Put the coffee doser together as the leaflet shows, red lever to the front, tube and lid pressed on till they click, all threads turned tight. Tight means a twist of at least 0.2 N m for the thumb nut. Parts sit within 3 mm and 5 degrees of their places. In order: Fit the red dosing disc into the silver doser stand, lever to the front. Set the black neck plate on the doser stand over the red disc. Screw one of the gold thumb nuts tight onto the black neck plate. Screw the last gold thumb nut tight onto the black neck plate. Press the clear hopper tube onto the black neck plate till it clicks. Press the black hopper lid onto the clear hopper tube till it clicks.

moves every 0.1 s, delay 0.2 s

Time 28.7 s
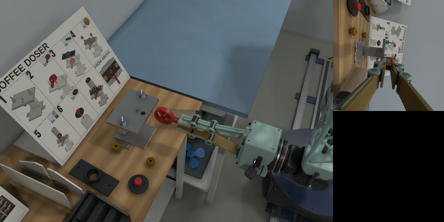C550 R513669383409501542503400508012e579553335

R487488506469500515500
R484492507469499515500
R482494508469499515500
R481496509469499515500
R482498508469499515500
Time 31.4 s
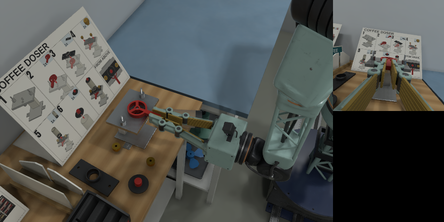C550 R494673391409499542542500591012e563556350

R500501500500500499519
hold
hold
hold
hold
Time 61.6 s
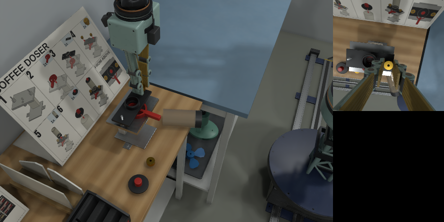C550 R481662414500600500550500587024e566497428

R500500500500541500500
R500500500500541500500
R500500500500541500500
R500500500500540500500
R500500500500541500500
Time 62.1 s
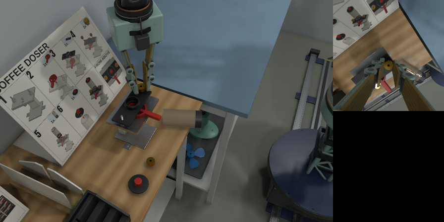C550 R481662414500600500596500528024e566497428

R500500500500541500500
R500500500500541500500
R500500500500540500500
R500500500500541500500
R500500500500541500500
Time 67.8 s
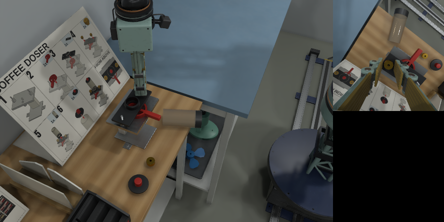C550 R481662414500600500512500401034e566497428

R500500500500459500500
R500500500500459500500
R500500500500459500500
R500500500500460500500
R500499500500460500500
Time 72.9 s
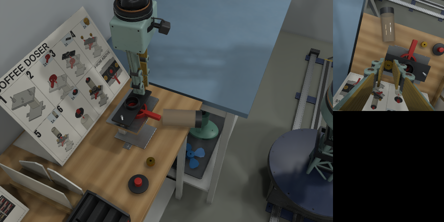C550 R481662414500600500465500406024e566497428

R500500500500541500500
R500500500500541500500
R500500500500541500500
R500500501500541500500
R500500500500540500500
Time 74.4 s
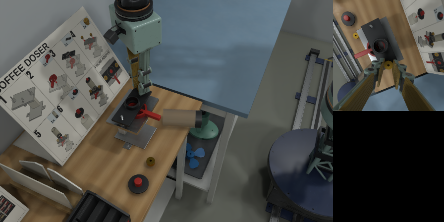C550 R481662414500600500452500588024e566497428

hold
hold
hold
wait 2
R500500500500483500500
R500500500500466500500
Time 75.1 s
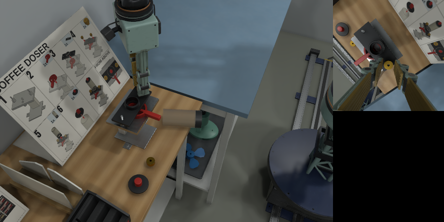C550 R481662414500600500466500594034e566497428

R500500500500459500500
R500500500500459500500
R500500500500459500500
R500500500500459500500
R500500500500459500500
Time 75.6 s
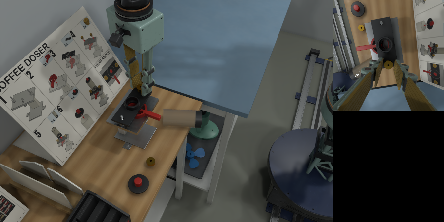C550 R481662414500600500422500562034e566497428

R500500500500459500500
R500500500500459500500
R500500500500459500500
R500500500500460500500
R500500500500460500500
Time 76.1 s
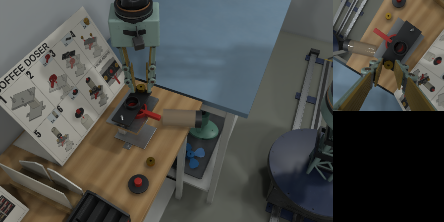C550 R481662414500600500400500490034e566497428

R500500500500459500500
R500500500500459500500
R500500500500460500500
R500500500500460500500
R500500500500459500500
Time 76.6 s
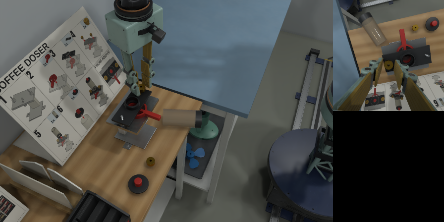C550 R481662414500600500435500424034e566497428

R500500500500459500500
R500500500500459500500
R500500500500459500500
R500500500500460500500
R500500500500460500500
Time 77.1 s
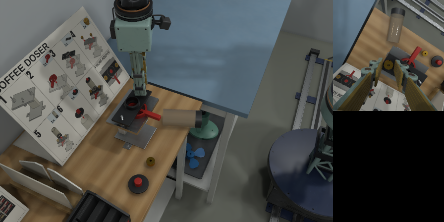C550 R481662414500600500505500400034e566497428

R500500500500459500500
R500500500500459500500
R500500500500459500500
R500500500500459500500
R500500500500459500500
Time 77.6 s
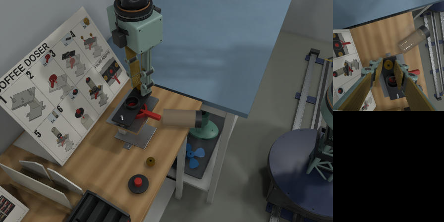C550 R481662414500600500572500431034e566497428

R500500500500460500500
R500500500500460500500
R500500500500459500500
R500500500500459500500
R500500500500460500500
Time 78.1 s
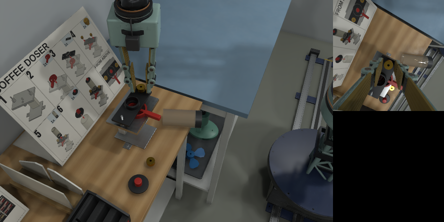C550 R481662414500600500600500500034e566497428

R500500500500459500500
R500500500500459500500
R500500500500459500500
R500500500500460500500
R500500500500460500500
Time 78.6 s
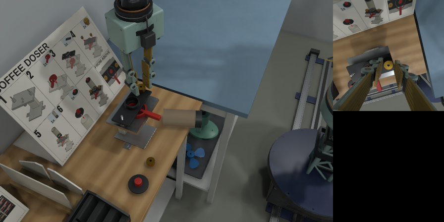C550 R481662414500600500572500569034e566497428

R500500500500464500500
R500500500500479500500
hold
hold
R500500501500501500481
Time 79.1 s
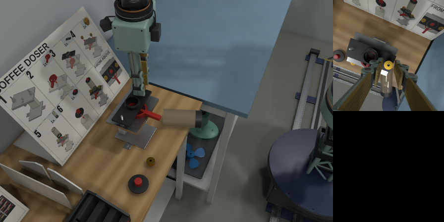C550 R481662414500600500517500599034e566497428

hold
R500500500
hold
hold
hold
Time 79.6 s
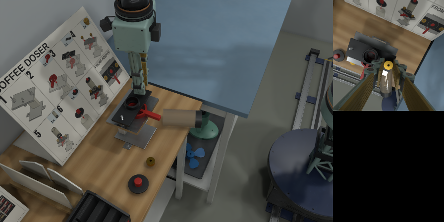C550 R481662414500600500517500598024e566497428

R500500500500505500500
R500500500500520500500
R500500500500534500500
R500500500500540500500
R500500500500541500500
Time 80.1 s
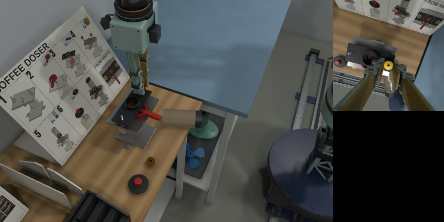C550 R481662414500600500536500593024e566497428

R500500500500541500500
R500500500500541500500
R500500500500540500500
R500500500500540500500
R500500500500541500500
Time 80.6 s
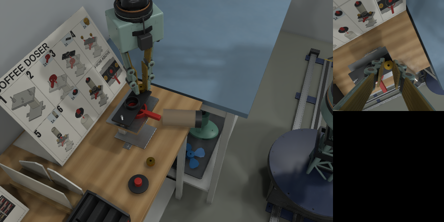C550 R481662414500600500591500542024e566497428

R500500500500541500500
R500500500500541500500
R500500500500541501500
R500500500500541501500
R500500500500540500500
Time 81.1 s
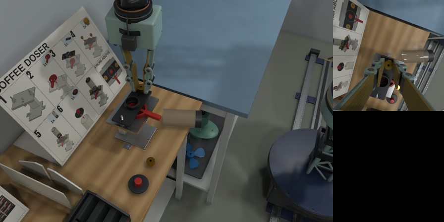C550 R481662414500600500595500468024e566497428

R500500500500541500500
R500500500500541500500
R500500500500541500500
R499500500500540500500
R499500500500541500500
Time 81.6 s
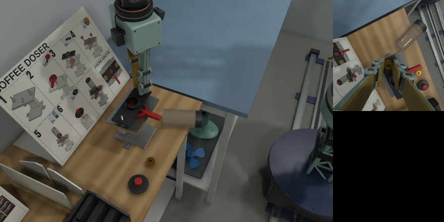C550 R481662414500600500547500412024e566497428

R499500500500541500500
R499500500500541500500
R499500500500541500500
R499500500500541500500
R500500501500540500500
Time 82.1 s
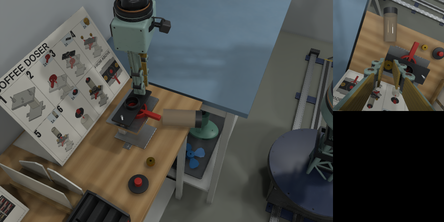C550 R481662414500600500473500404024e566497428

R500500501500540500500
R500500500500541500500
R500500500500541500500
R500500500500541500500
R500500501500541500500
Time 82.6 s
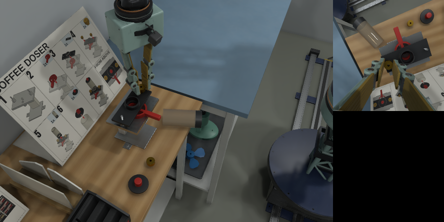C550 R481662414500600500414500449024e566497428

R500500501500540500500
R500500501500540500500
R500500500500541500500
R500500500500541500500
R500500501500541500500
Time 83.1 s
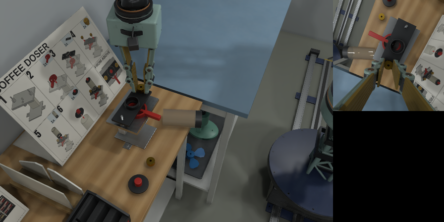C550 R481662414500600500402500522024e566497428

R500500501500541500500
R500500501500541500500
R500500500500540500500
R500500500500533500510
R500500500500517500500
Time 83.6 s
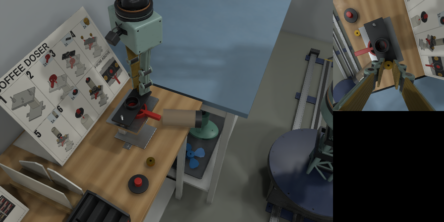C550 R481662414500600500445500584024e566497428

R500500501500505500500
hold
hold
hold
hold
hold
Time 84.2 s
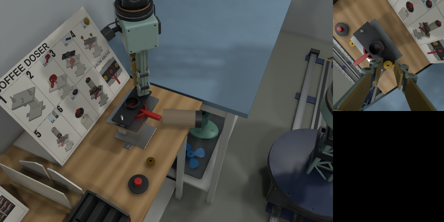C550 R481662414500600500466500594034e566497428

R500500499500483500500
R500500500500466500500
R500500500500459500500
R500500500500459500500
R500500500500460500500
R500500500500460500500
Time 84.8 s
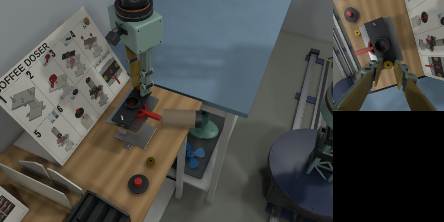C550 R481662414500600500432500573034e566497428

R500500500500459500500
R500500500500459500500
R500500500500460500500
R500500500500460500500
R500499500500460500500
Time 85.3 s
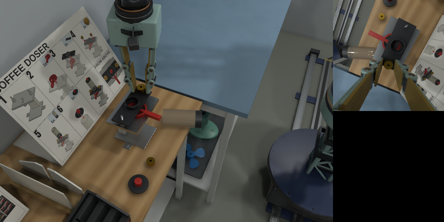C550 R481662414500600500400500507034e566497428

R500499500500460500500
R500500500500459500500
R500501500500459500500
R500500500500460500500
R500500500500460500500
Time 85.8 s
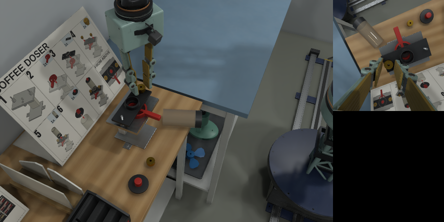C550 R481662414500600500423500437034e566497428

R500500500500460500500
R500500500500460500500
R500500500500460500500
R500500500500460500500
R500500500500459500500
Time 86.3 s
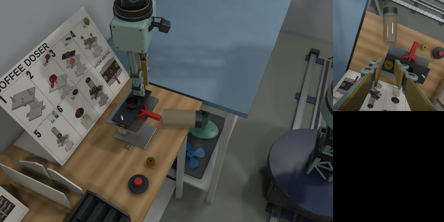C550 R481662414500600500487500401034e566497428

R500499500500459500500
R500500500500460501500
R500500500500460500500
R500500500500460500500
R500500500500460500500
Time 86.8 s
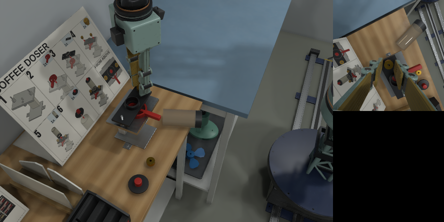C550 R481662414500600500559500419034e566497428

R500500500500460500500
R500500500500460500500
R500500500500459500500
R500500500500459500500
R500500500500461500500
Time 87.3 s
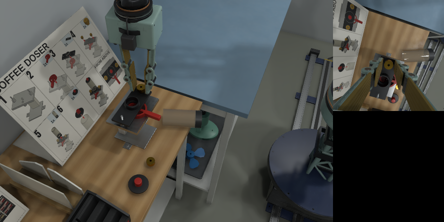C550 R481662414500600500598500481034e566497428

R500500500500474500500
R500500500500489500500
hold
R500500500500501500481
hold
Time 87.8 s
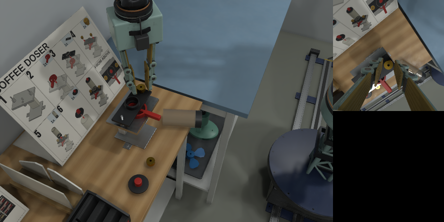C550 R481662414500600500594500535034e566497428

hold
hold
hold
hold
R500500500500501500500
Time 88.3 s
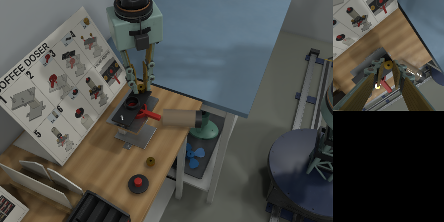C550 R481662414500600500594500535024e566497428

R500500500500514500500
R500500500500530500500
R500500500500540500500
R500500500500542500500
R500500500500541500500
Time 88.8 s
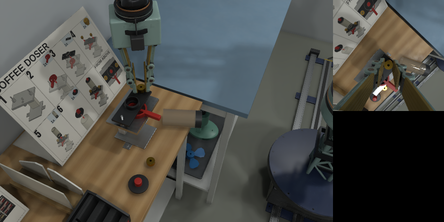C550 R481662414500600500600500506024e566497428

R500500500500541500500
R500500500500542500500
R500500500500542500500
R499500500500542500500
R499500500500542500500
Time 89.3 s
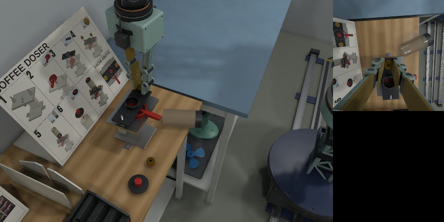C550 R481662414500600500575500434024e566497428

R499500500500541500500
R499500500500541500500
R499500500500541500500
R499500500500542500500
R499500500500542500500
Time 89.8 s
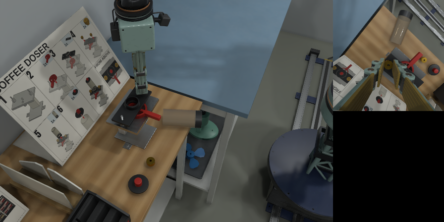C550 R481662414500600500508500400024e566497428

R499500500500542500500
R499500500500541500500
R499500501500541500500
R499500501500542500500
R499500501500542500500
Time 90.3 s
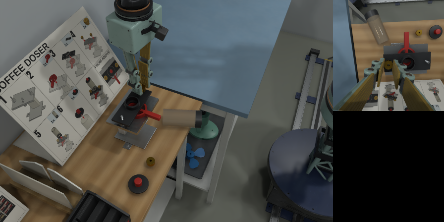C550 R481662414500600500435500424024e566497428

R499500500500542500500
R500500500500542500500
R500500501500542500500
R500500501500541500500
R500500501500542500500
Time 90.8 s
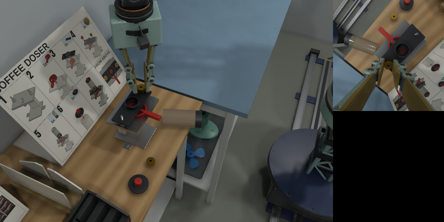C550 R481662413500600500400500491024e566497428

R500500501500542500500
R500500501500542500500
R500500500500536500500
R499500500500520500500
hold
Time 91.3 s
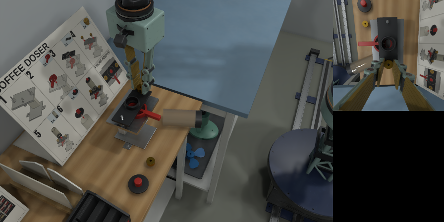C550 R481662414500600500422500562025e567496428

R499500500500501500500
hold
hold
R499500500500511500500
R499500500500521500500
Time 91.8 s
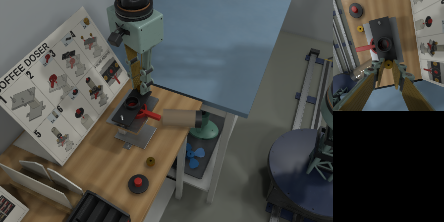C550 R481662414500600500430500571024e566497428

R499500500500517500500
hold
hold
R500500500500501500510
hold
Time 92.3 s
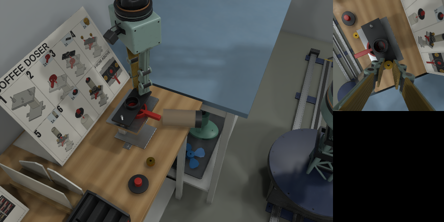C550 R481662414500600500445501584024e566497428

hold
hold
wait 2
R500495500500499500500
R500489500500498500500
R501480496500492500500
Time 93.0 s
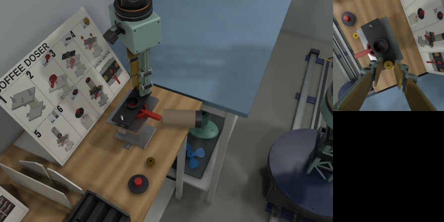C550 R481662414500600500446501584034e566497428

R502477490500485500508
R504482477501477500500
R505493465501471500500
R507505455500467500500
R509511450500466500500
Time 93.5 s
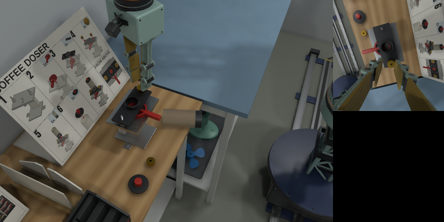C550 R482653409500600500429500571036e571492426

R509513447500466500500
R508515448500467500500
R507519454499471500500
R507526463498476499500
R504539477498485500500
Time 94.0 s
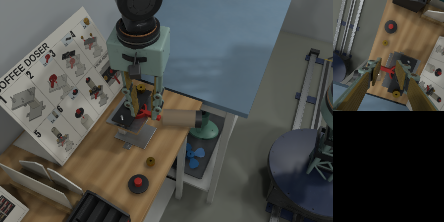C550 R486658383500600501401500516042e571496410

R502549489498493500500
R500554497
R500553500499500501500
R501542501499500501500
R500531501
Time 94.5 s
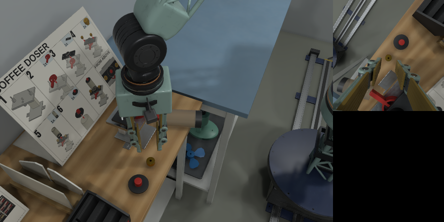C550 R488679371501600501400501491042e563509400

R499517502
R500508501
hold
hold
hold
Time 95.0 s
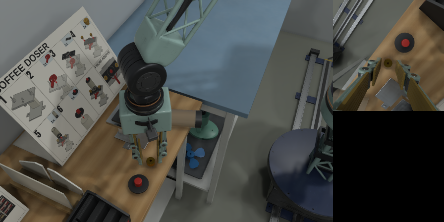C550 R488693372501600500400501491042e557517399

R501504500
R501509500
R501511501
R500509501
R500505500
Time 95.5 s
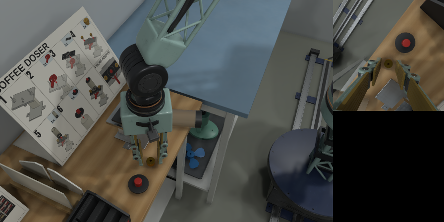C550 R488695372500600500400500491042e556518398

hold
hold
R500500500500500500472
R500500500
hold
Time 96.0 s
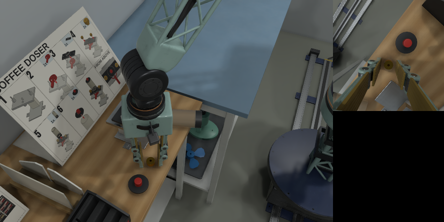C550 R488698372500600500400500491042e556520398

hold
hold
hold
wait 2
R500495500
R500489500500498500500
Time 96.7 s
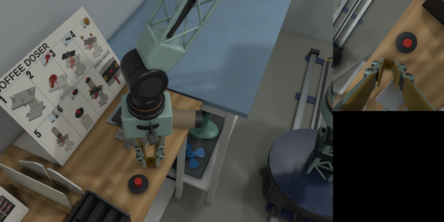C550 R488698372500600500400500491024e556520398

R500480500500492500500
R500473500500486500500
R500469500500477500500
R500469500500471499500
R500470500501468499500
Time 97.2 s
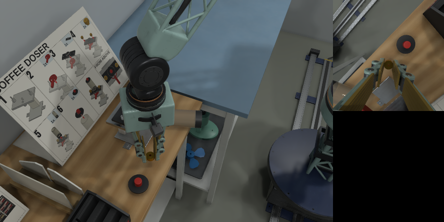C550 R488688372499600500403499476024e559515399

R500469500501466499500
R500469500500466500500
R499470501500467499500
R496472503500467499500
R492476506501467499500
